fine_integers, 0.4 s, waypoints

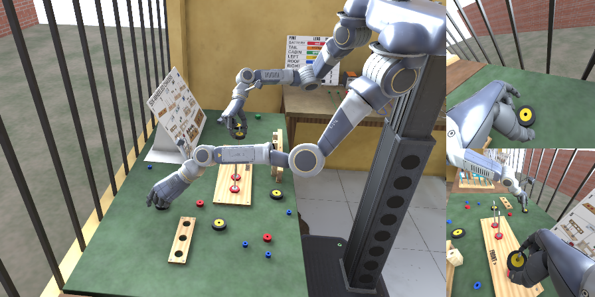R 470 -107 117, -28 31 -91, 70 71 3, 30, tips 16 13 124, 15 71 125, 6 45 63, -10 43 55, -22 42 51. L 705 226 36, 31 -28 -91, -71 -71 -3, 52, tips 15 0 124, 15 -91 125, 6 -43 74, -10 -40 66, -21 -38 60. Base. Camera 424 1051 776, 8 -84 -53, -99 -10 1
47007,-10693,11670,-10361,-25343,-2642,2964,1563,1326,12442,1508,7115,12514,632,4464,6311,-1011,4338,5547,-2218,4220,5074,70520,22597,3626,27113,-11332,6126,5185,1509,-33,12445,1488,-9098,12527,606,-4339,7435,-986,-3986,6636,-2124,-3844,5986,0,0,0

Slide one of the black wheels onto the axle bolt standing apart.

47026,-10699,4680,-10372,-25360,-2627,1437,1573,2313,12347,1614,6208,12335,632,4465,6303,-1041,4272,5557,-2180,4227,5082,70531,22596,3624,27109,-11366,6137,4607,1504,-472,12458,1481,-8578,12533,616,-4342,7326,-986,-3986,6535,-2129,-3964,5984,-9,-13,-1
